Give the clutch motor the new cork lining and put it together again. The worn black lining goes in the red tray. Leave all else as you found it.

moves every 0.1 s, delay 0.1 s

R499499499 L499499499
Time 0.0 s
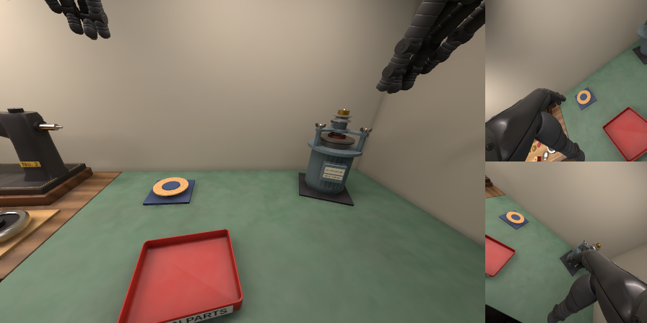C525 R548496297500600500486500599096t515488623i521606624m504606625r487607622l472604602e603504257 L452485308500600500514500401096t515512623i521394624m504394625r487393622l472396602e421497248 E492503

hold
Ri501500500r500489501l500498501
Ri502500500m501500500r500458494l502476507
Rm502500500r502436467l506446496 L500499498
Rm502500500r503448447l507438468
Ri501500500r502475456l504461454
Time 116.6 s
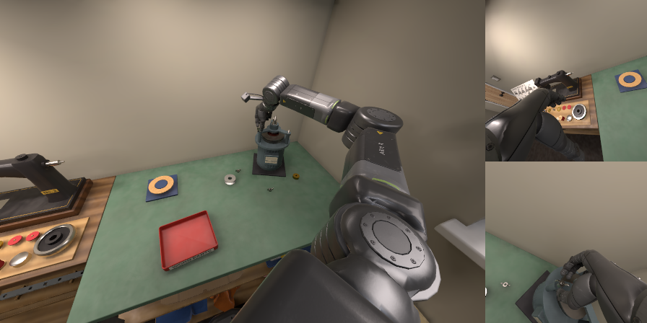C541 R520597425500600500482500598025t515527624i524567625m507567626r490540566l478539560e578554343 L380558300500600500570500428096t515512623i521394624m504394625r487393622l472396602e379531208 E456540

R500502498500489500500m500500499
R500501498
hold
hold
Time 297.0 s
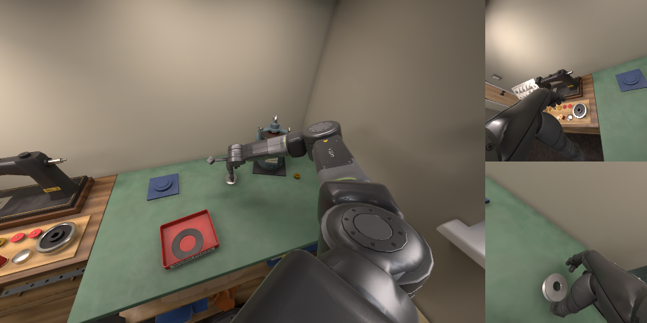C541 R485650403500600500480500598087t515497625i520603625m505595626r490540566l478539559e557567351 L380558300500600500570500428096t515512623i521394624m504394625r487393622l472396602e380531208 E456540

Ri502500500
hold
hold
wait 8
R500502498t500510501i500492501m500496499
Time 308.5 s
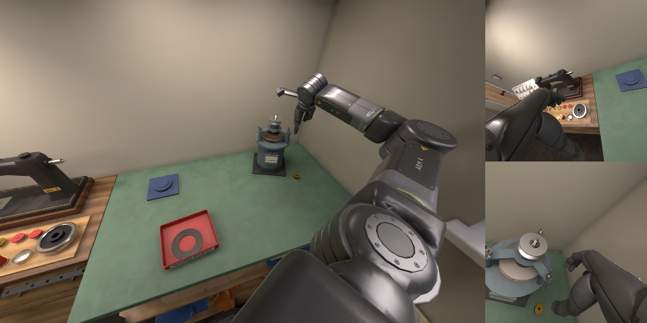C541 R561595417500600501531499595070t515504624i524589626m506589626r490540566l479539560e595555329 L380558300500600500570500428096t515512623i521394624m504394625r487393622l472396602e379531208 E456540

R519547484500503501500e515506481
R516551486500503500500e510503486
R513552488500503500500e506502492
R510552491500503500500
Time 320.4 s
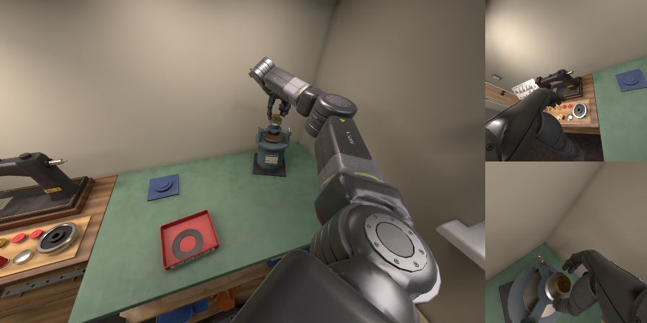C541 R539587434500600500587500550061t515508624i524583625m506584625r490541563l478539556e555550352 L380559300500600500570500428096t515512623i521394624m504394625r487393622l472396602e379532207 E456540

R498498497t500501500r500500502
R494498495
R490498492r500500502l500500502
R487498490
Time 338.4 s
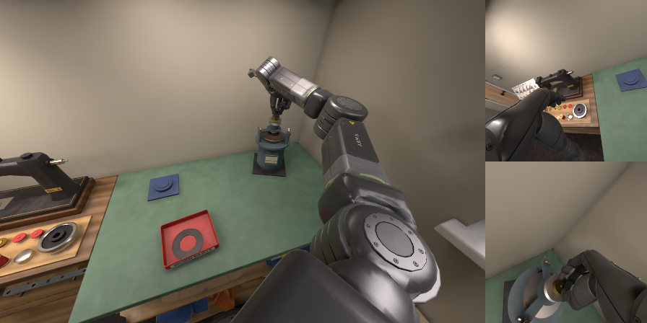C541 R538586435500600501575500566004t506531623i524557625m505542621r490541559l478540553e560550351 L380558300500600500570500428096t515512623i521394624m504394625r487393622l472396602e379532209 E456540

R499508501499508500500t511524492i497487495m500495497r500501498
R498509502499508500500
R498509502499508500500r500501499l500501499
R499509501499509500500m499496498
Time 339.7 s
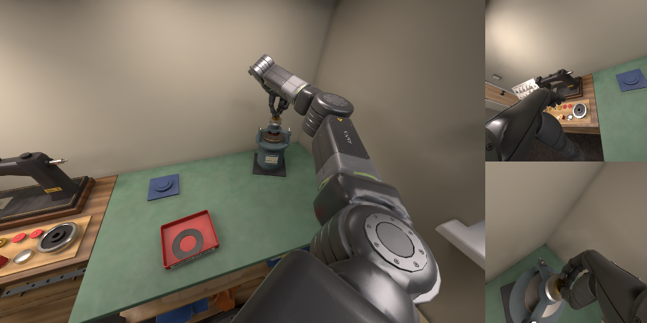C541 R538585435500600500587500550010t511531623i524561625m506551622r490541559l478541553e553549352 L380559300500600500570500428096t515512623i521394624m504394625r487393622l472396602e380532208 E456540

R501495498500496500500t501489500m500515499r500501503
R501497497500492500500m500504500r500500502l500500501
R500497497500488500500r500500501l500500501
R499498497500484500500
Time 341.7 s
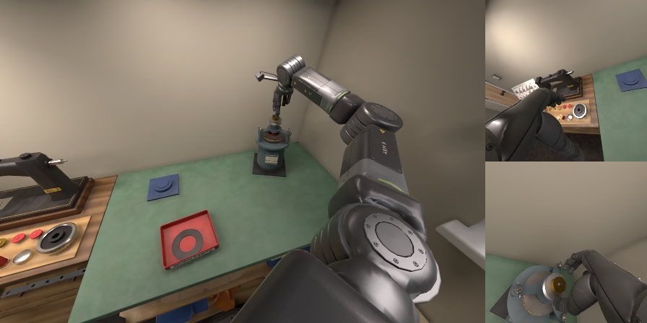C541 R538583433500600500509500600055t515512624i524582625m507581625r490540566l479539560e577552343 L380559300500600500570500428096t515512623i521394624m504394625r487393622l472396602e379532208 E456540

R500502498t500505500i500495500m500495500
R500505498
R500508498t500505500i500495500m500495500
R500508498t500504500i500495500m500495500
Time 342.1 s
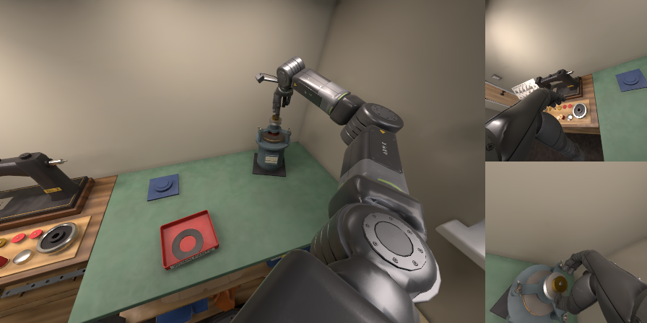C541 R538585433500600500509500600047t515516624i524577625m507577625r490540566l479539560e577552343 L380559300500600500570500428096t515512623i521394624m504394625r487393622l472396602e379532208 E456540

R500506499t500504500i500496500m500495500
R500505499i500496500m500495500
Rt500504500i500496500m500495500
Rt500504500i500496500m500495500
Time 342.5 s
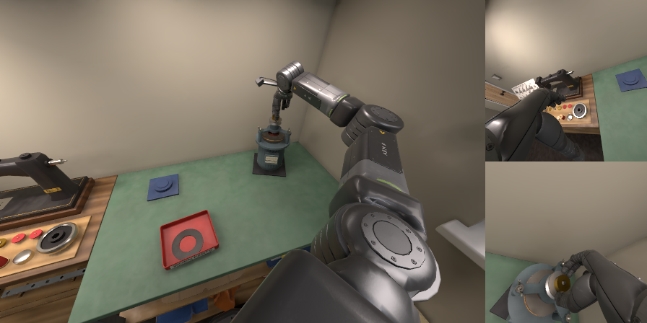C541 R538588433500600500509500600038t515520624i524573625m507571625r490540566l479539560e577553343 L380559300500600500570500428096t515512623i521394624m504394625r487393622l472396602e379532208 E456540

R500498498t500504500i500496500m500495500
Rt500504500i500496500m500495500
Rt500504500i500496500m500498500
Rt500499500i500496500m500500499
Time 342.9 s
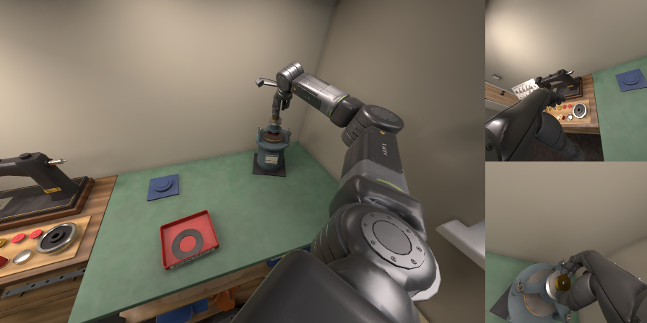C541 R538588433500600500509500600029t515524624i524567625m507567626r490540566l479539560e578553343 L380559300500600500570500428096t515512623i521394624m504394625r487393622l472396602e379532208 E456540

Rt500501500i500501500m500498499
Rt500511498i499496499m499493498r500500499l500500499
Rt502522494i499491497m499488496r500500497l501500497
R500498498500501500500t502525492i498488496m499487495
R500498498500509500500t502525492i498488497m500487495r500500497
R499498499500517500500i498488497r500500497l501500497
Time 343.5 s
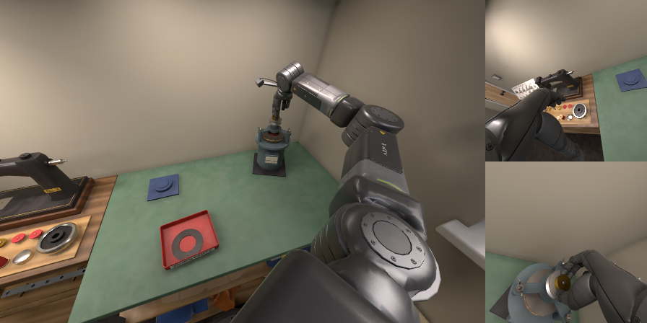C541 R538588433500600500510500600025t515526624i524566625m506565625r490540564l479539557e578553343 L380559300500600500570500428096t515512623i521394624m504394625r487393622l472396602e379532208 E456540

R499498499500522500500t503526492i498487497m500487495e488495507 Le500500500
R500498498500523500500t505527491i498487496m499486494r500500497
R500498498500524500500t508528490m499485494r500500497l500500498
R501498498500523500500t510527491l500500498
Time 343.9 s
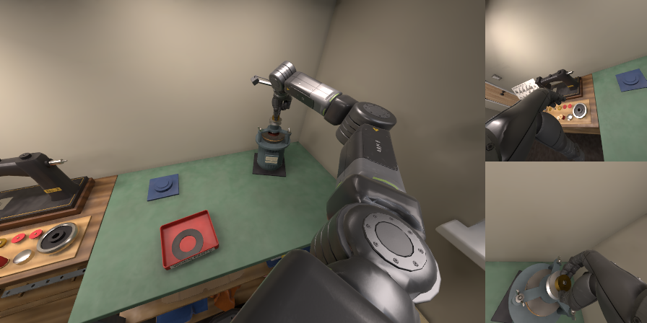C541 R538588433500600500535500594024t510526624i524565625m507565625r491540561l480539555e574552345 L380559300500600500570500428096t515512623i521394624m504394625r487393622l472396602e379532208 E456540

R500498498500518500500t512527491r500501497l500501498
R500498498500498500500
Rt516527490l500501499
Rr499501499l500501499
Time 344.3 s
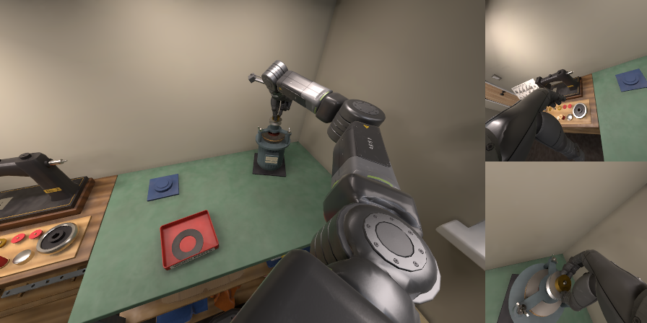C541 R538588433500600500552500586023t507527623i524564625m507565625r491541558l479540552e570552346 L380559300500600500570500428096t515512623i521394624m504394625r487393622l472396602e379532207 E456540

hold
Rt515528490r499501499l500501499
Rt513524493i498490497m499487495
Rt506510498i499496499m499494498
R499497498t500499500i500501500m500501500l500499501
Rr500500501
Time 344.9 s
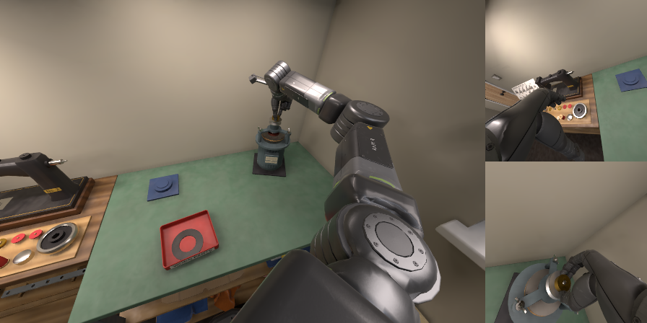C541 R538588433500600500547500588025t509526624i524565625m507565625r490542556l478541551e571552346 L380559300500600500570500428096t515512623i521394624m504394625r487393622l472396602e379532208 E456540

Rt501498500i500502500m500502500
Rt501498500i500502500m500502500
R500497498t501496500i500504500m500504500
R500491499t503491500i500510500m500511499r500500503l501499502
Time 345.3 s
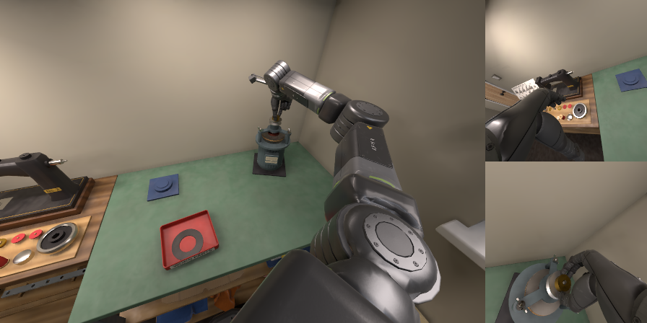C541 R538588433500600500547500588030t509523624i524568625m507568626r490542557l478540552e571552346 L380559300500600500570500428096t515512623i521394624m504394625r487393622l472396602e379532208 E456540

R501483498t504488500i500515500m500514499r500499504l501499505
R500476494t504485500i500518500m500517499
R500473487t503483501i500518500m500517500r500498504
R500472474t502485500i500515500m500515500l500500502
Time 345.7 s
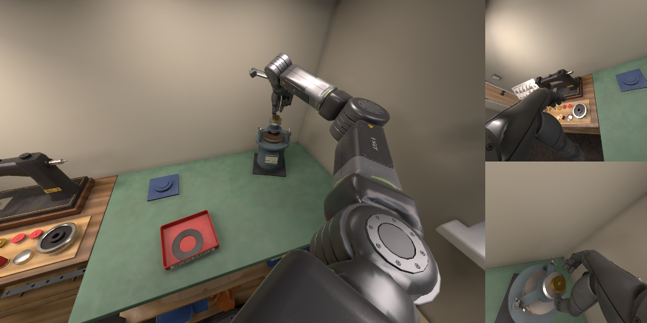C541 R538582432500600500547500588061t513509624i524585625m507585625r490541561l479539556e570550346 L380559300500600500570500428096t515512623i521394624m504394625r487393622l472396602e379532208 E456540

R500473462t501490500r500499503l500500502
R500477453
R499481449l500500502
R499486449r500501501
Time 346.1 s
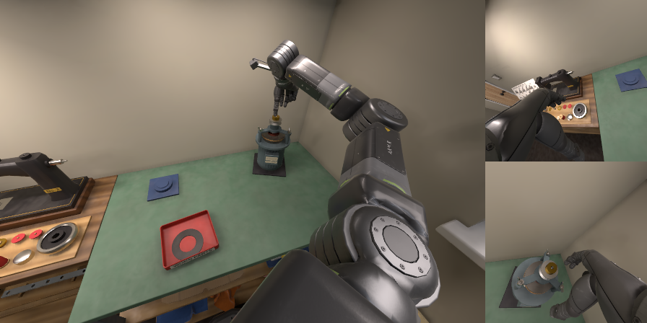C541 R538571415500600501547499588086t514497624i524597625m507597625r490539565l478539559e580550341 L380559300500600500570500428096t515512623i521394624m504394625r487393622l472396602e379532208 E456540

R499491452r500501501
R499496461r500501501
R499500471
R499502483
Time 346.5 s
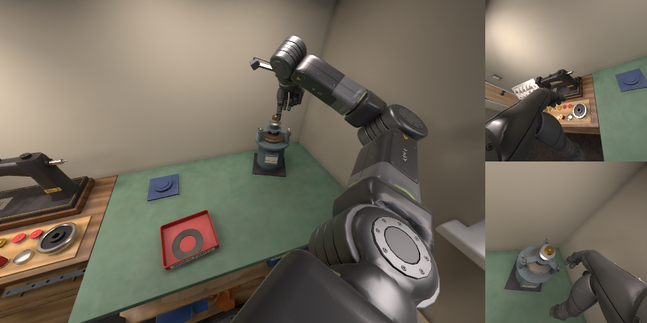C541 R537569401500600501547499588086t514496624i524597625m507597625r490540566l478539560e585551338 L380559300500600500570500428096t515512623i521394624m504394625r487393622l472396602e379532208 E456540

hold
hold
hold
hold
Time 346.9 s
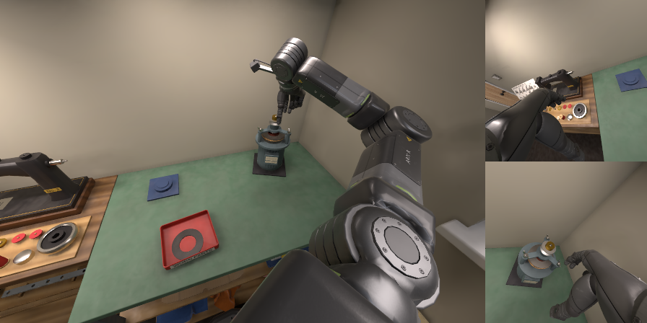C541 R537570398500600500547500588086t514496624i524597625m507597625r490540566l478539560e587552337 L380559300500600500570500428096t515512623i521394624m504394625r487393622l472396602e379532208 E456540

hold
hold
hold
hold
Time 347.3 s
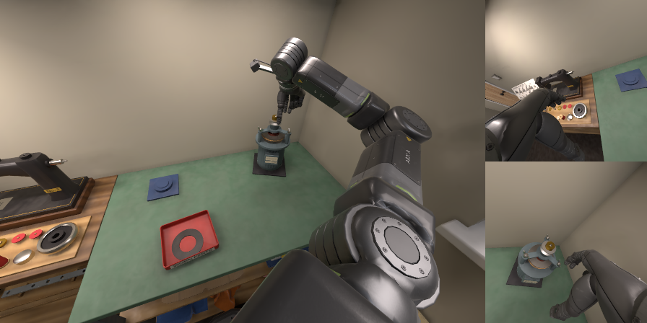C541 R537570398500600500547500588086t514496624i524597625m507597625r490540566l478539560e587552337 L380559300500600500570500428096t515512623i521394624m504394625r487393622l472396602e379532208 E456540

hold
hold
hold
hold
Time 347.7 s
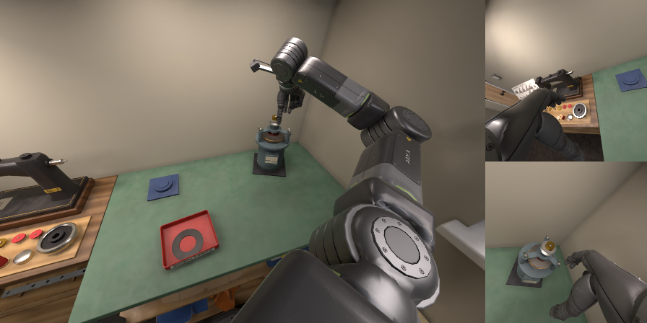C541 R537570398500600500547500588086t514496624i524597625m507597625r490540566l478539560e587552337 L380559300500600500570500428096t515512623i521394624m504394625r487393622l472396602e379532208 E456540

done
